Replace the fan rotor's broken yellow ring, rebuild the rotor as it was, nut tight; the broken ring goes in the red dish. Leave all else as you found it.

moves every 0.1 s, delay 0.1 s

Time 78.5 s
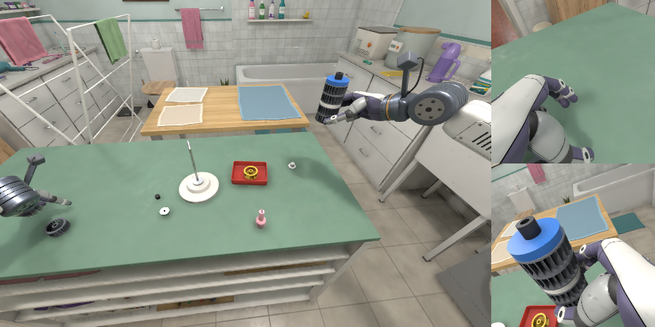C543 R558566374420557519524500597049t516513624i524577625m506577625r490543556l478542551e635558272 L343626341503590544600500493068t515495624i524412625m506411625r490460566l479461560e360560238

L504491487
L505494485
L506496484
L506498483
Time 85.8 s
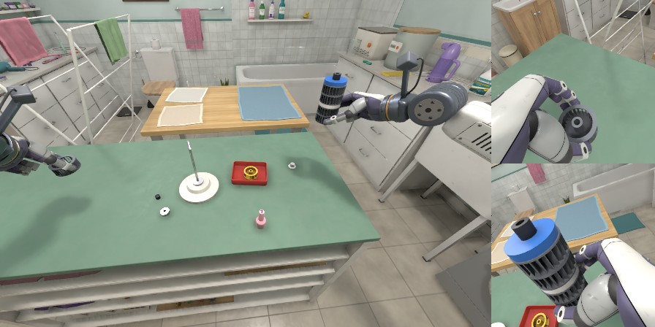C543 R559566374420557519524500597049t516513625i523576625m506577625r490543556l478542551e635559272 L386578337518590540592500460049t515486624i524423625m506422625r490457556l478459551e360554237

L547487520500509500500
L552493523500510500500
L555498524500510500500
L556500524500510500500e516494544
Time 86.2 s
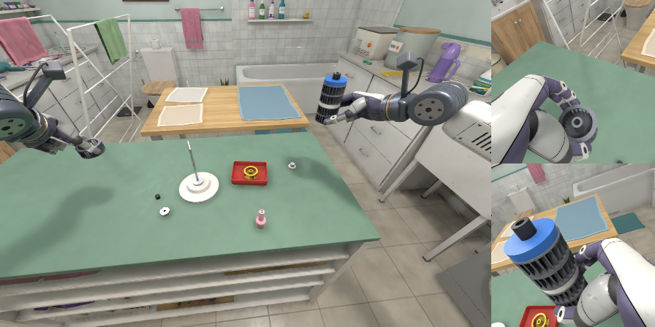C543 R558566374420557519524500597049t516513625i523576625m506577625r490543556l478542551e635559272 L406572346523590537585500447049t515486624i524423625m506422625r490457556l478459551e364551257

L557500524501510499500e520493544
L557500524501510500500e523492544
L558500525500510500500
L556500524500510500500
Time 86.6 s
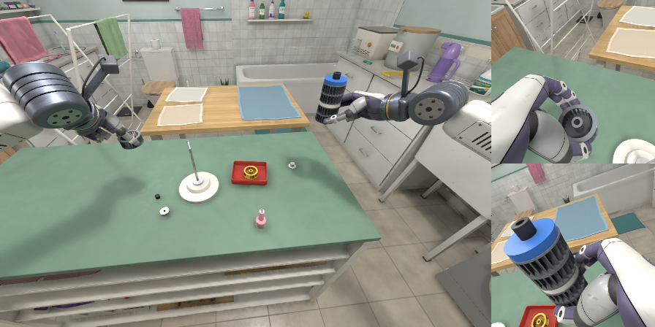C543 R558565374420557519524500597049t516513625i523576625m506577625r490543556l478542551e635559272 L425571354527590535578500438049t515486624i524423625m506422625r490457556l478459551e370548269

L553502523500510499500
L549503521500509499500
L540506517500507500500
L530508513501505500500e517500518
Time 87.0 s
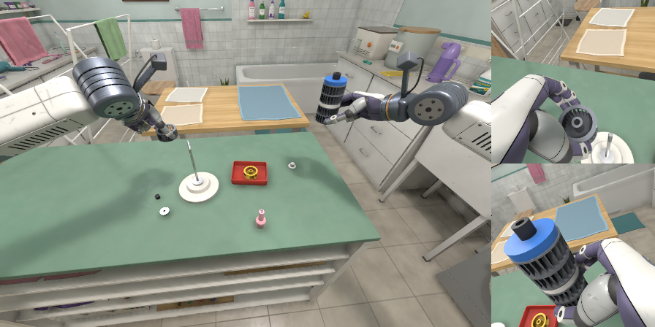C543 R558566374420557519524500597049t516513625i523576625m506577625r490543556l478542551e635559272 L446572363531590530570500428049t515486624i524423625m506422625r490457556l478459551e380548285

L519510508501503500500
L510510504
L504508501500501500500
L501506500
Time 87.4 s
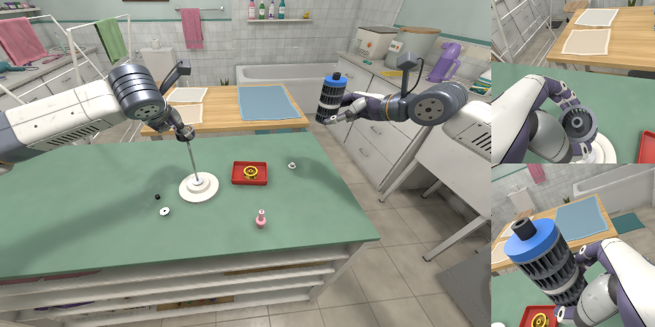C543 R558566374420557519524500597049t516513625i523576625m506577625r490543556l478542551e635559272 L454576367533590529566500425049t515486624i524423625m506422625r490457556l478459551e386549290

hold
hold
hold
L500502500
L499503500
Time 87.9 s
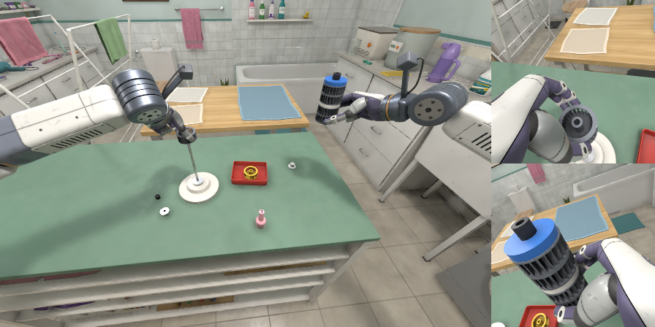C543 R558566374420557519524500597049t516513625i523576625m506577625r490543556l478542551e635559272 L455577367533590529566500425049t515486624i524423625m506422625r490457556l478459551e386549291

L499505500
L499507500
L499510500
L499511500
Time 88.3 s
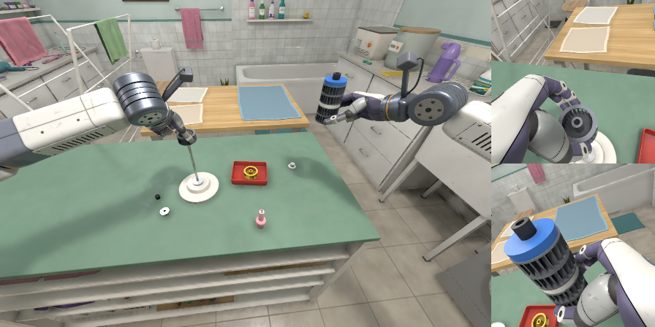C543 R558566374420557519524500597049t516513625i523576625m506577625r490543556l478542551e635559272 L455579367533590529566500425049t515486624i524423625m506422625r490457556l478459551e385550290

L499515500
L500519500
L500528500
L500534500e499512499
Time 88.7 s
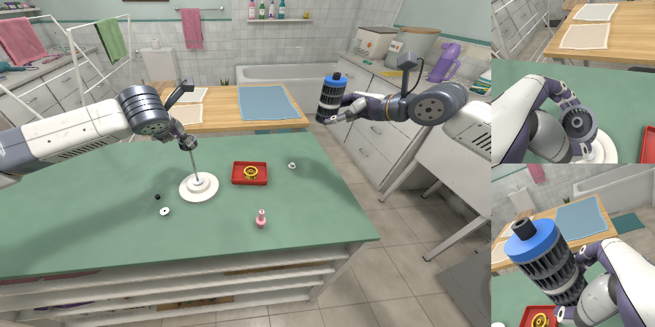C543 R558566374420557519524500597049t516513625i523576625m506577625r490543556l478542551e635559272 L454585367533590529566500425049t515486624i524423625m506422625r490457556l478459551e385553290

L500539500
Rt500523496i500490498m499490498 L500537500
L500539500
L499540499
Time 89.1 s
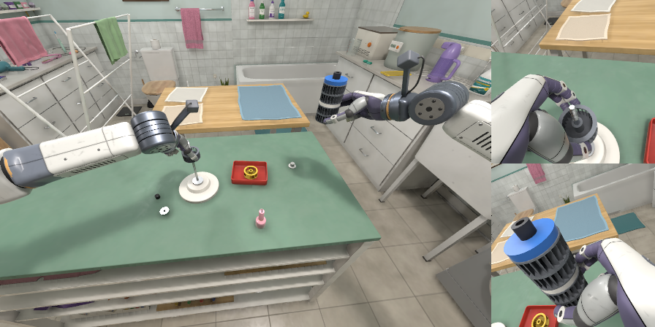C543 R558565374420557519524500597049t515513625i523576625m506577625r490543556l478542551e635559272 L454598367533590529566500425049t515486624i524423625m506422625r490457556l478459551e385558290

L500540500
L500538500e502517499
L500534500e501512499
Rt502524496m500488497 L500530500
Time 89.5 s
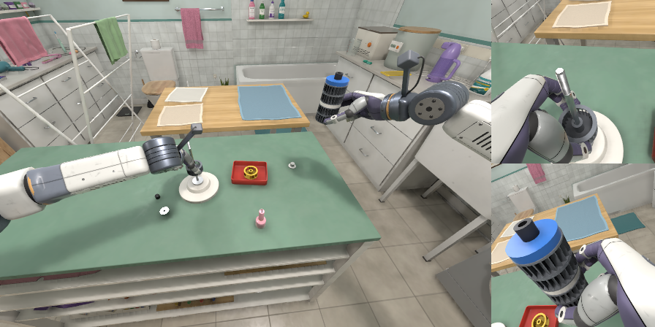C543 R558565374420557519524500597049t514513624i524576625m506577625r490543556l478542551e635559272 L454613367533590529566500425049t515486624i524423625m506422625r490457556l478459551e385566289

L500523499
L500516500
L500510500
L500506500
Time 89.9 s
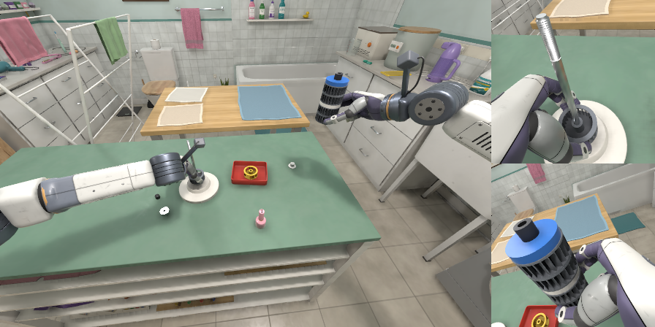C543 R558566374420557519524500597049t514513624i524576625m506577625r490543556l478542551e635559272 L454622367533590529566500425049t515486624i524423625m506422625r490457556l478459551e386570289

hold
Rt503523496 L500501500
hold
hold
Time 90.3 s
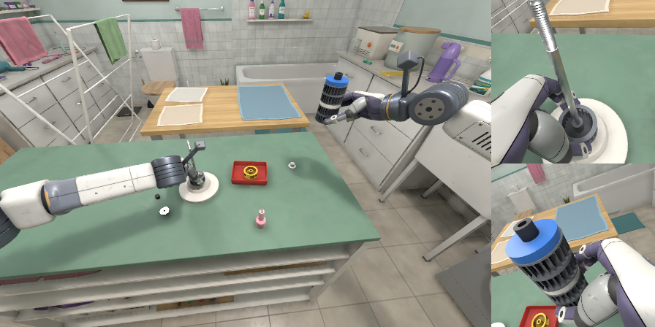C543 R558565374420557519524500597049t515513624i524576625m506577625r490543556l478542551e635559272 L454624367533590529566500425049t515486624i524423625m506423625r490457556l478459551e386571289

hold
Lt501489499i499506500m500506499
Lt500496500i500502500m500502500
Lt500501500i500499500m500499500
Lt500503500i500497500m500497500
Lt500505500i500495500m500495500
Lt500514500i500485500m500484500r500502504l500500503
Lt500511500m500487500r500501504l500501503
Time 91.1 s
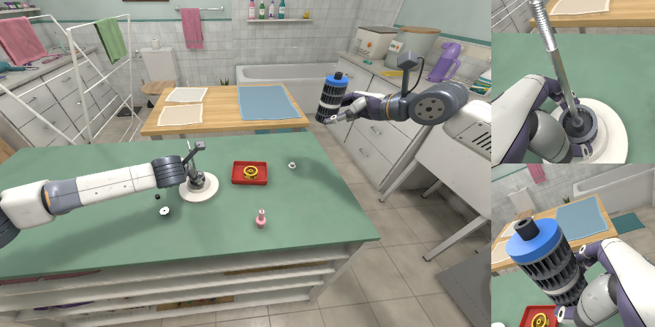C543 R558566374420557519524500597049t515513625i524576625m506577625r490543556l478542551e635559272 L454624367533590529566500425058t515491625i524418626m506418626r490457556l478459551e386571289

Lt500507500i499491500r500502507l501502506
Ll501501504
Lr500500504l500500503
Lt500499500r500500502l500500502
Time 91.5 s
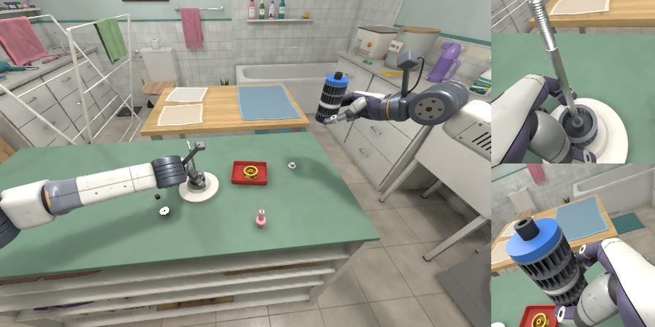C543 R558565374420557519524500597049t515513625i524576625m506577625r490543556l478542551e635559272 L454624367533590529566500425079t515500625i524406626m506407625r490460563l479460557e386571289

L498500498r500500502
L496499496
L492499493r500500502l500500501
R498500500 L488498490
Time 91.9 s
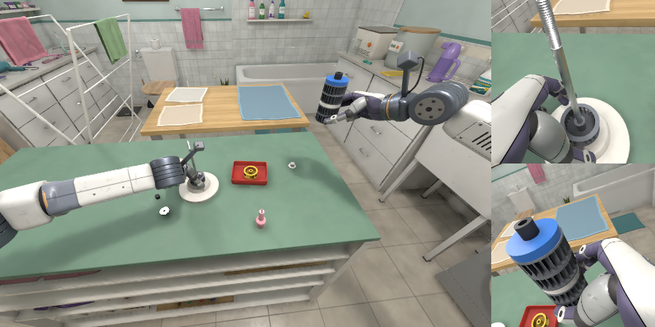C543 R558566374420557519524500597049t515513625i524576625m506577625r490543556l478542551e635559272 L454624366533590529566500425078t515499625i524406626m506407625r490459565l478460558e385571288

R495500500 L483496486
R490500499 L480493483l501501501
R483500499 L478491480
R476501498t503524496m500489497 L478490480499502501500e480489477
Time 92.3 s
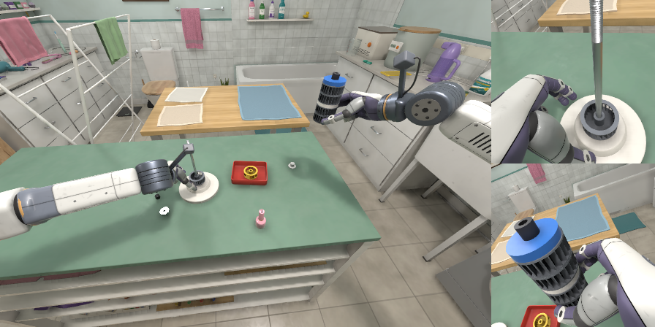C543 R556566374420557519524500597049t515513625i524576625m506577625r490543556l478542551e634559273 L447622361533590529566500425078t515499625i524406626m506407625r490459566l479461560e380570283

R469502498 L480492481498505503500e482486479
R463502498 L483495482498508505500
R457503498e486502526 L487499484497511508500
R453503498 L490502486496513510500
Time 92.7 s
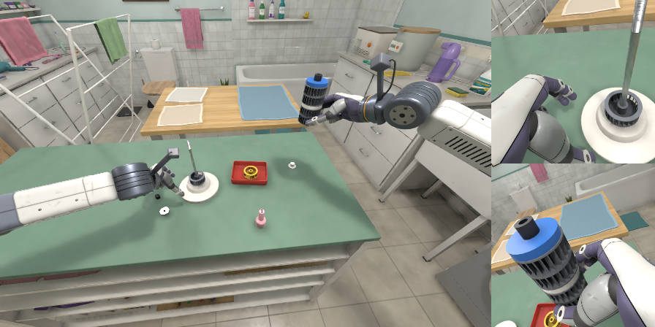C543 R544566373420557519524500597049t516513625i524577625m506577625r490543556l478542551e632560279 L440620353531592525560502420078t515499625i524406626m506407625r490459567l479461560e373566274

R453503498 L492504487495515511500
R454502498 L493505487495515511500
R454503497 L494504488495515510500
R453503497 L494504487495515511500
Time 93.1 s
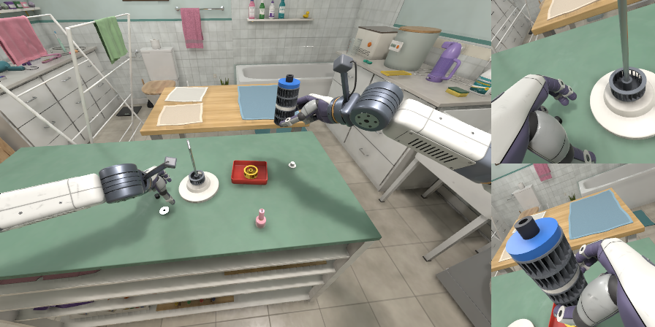C543 R526567372420557519524500597049t516513625i524577625m506577625r490543556l478542551e625561290 L436620348521597514543504410078t515499625i524406626m506407625r490459567l479461560e370563270

R451503498 L493505486495516511500
R450503498e468504532 L494505486495516511500e497491494
R452503498 L494507488496515510500
R454503497 L495508489496513509500
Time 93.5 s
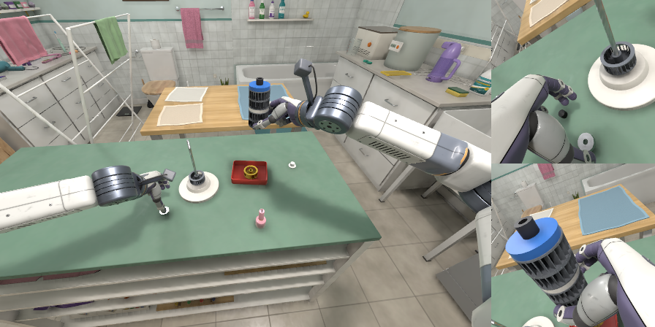C543 R507569371420557519524500597049t516513625i524577625m506577625r490543556l478542551e614564302 L434623342509600504523502403078t515499625i524406626m506407625r490459567l479461560e369561267

R455504497 L496510491497509507500
R453503498e463502525 L498509495498506505500
R451503498 L499509497
R450502498 L500507499
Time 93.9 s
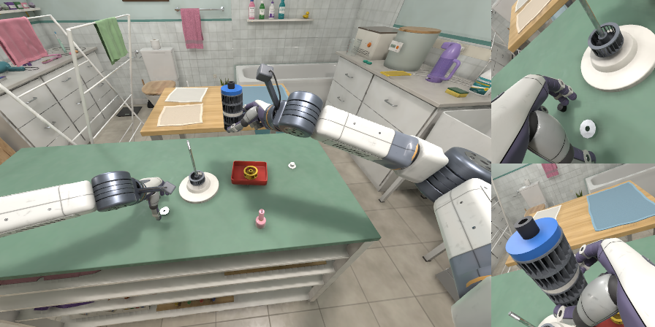C543 R490570370420557519524500597049t516513625i524577625m506577625r490543556l478542551e601566312 L432627339500600500512500401078t515499625i524406626m506407625r490459567l479461560e368560267

R450504497
R452504497e456502517 L500501500
R457505497e459499514
R463505498
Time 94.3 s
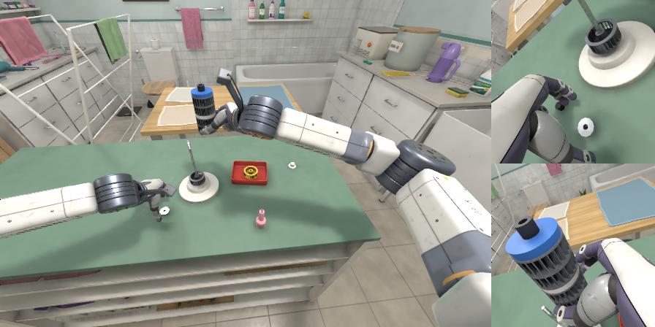C543 R469572369420557519524500597049t516513625i524577625m506577625r490543556l478542551e580567321 L432628339500600500511500401078t515499625i524406626m506407625r490459567l479461560e368561267

R469507498
R474508499
R481510499
R487511499
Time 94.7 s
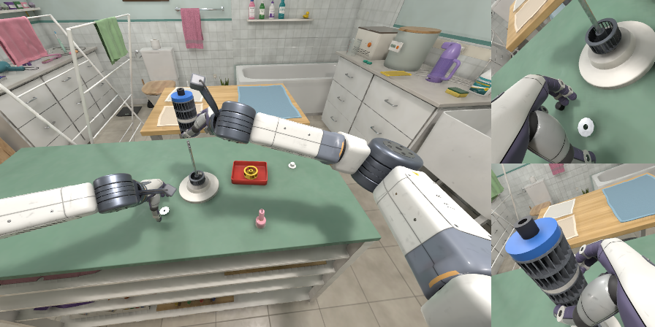C543 R458575368420557519524500597049t516513625i524577625m506577625r490543556l478542551e570569323 L432628339500600500511500401078t515499625i524406626m506407625r490459567l479461560e368561267

R493510499t501524496
R497508499
R500505500
R501503500
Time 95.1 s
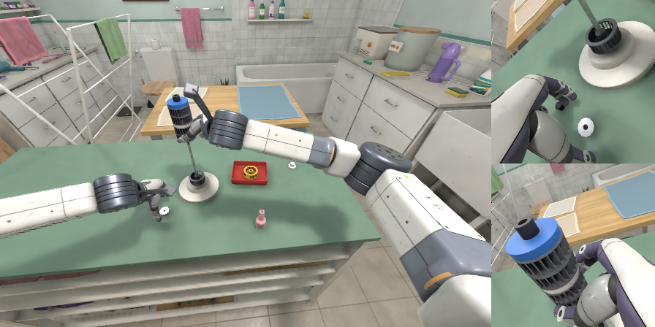C543 R456578368420557519524500597049t516513625i524577625m506577625r490543556l478542551e569571323 L432628339500600500511500401078t515499625i524406626m506407625r490459567l479461560e368561267

hold
R500501500
hold
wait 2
R500501500 Lt500490500i500510500m500512500
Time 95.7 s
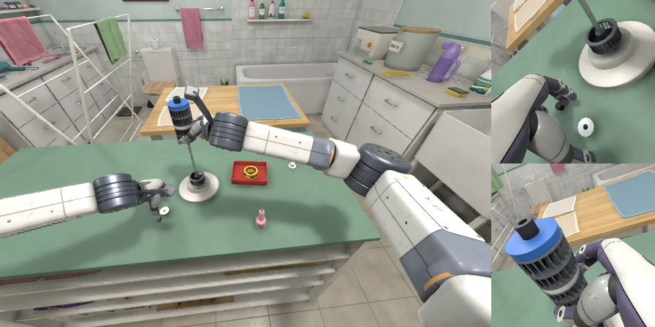C543 R457579368420557519524500597049t516513625i524577625m506577625r490543556l478542551e569571322 L432628339500600500511500401078t515499625i524406626m506407625r490459567l479461560e368561267

R500502500
R500506500 Lt500490500i500510500m500512500
R500508500e502502499 Lt500491500i500510500
R500511500e501503499 Lt500492500i500504500m500505500
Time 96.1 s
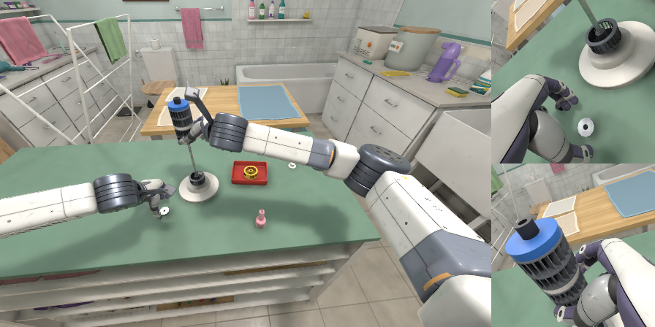C543 R456580368420557519524500597049t516513625i524577625m506577625r490543556l478542551e569572322 L432628339500600500511500401058t515490625i524416626m506418626r490459567l479461560e368561267

R500511500e501504499 Lt500498500i500505500m500505500
R500513500e501508498 L500502500t500497500i500503500
R500514500e500508498 L500502500t500499499i500503499m500501499r500500499
R500517500e500508498 L499505500t500492499i500505499m500503499r500500498l500499498
